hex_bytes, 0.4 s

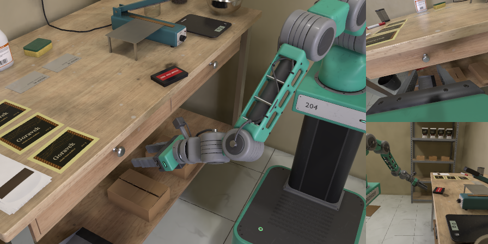R -108 755 843, -74 50 44, 51 0 86, 60. Camera 829, 1 60 80, 100 -1 0

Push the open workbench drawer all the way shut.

done
